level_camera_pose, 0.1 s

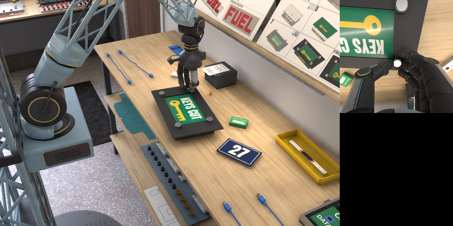R 75 788 1331, 0 100 1, -28 -1 96, 19, tips 0 -19 175, 30 15 176, 0 24 179, -30 16 177. Camera 869, -1 57 82, 100 2 0
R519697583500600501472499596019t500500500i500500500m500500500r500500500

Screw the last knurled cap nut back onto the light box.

R519697583500600501513499599004t500503499i500501501m500492498r500501500
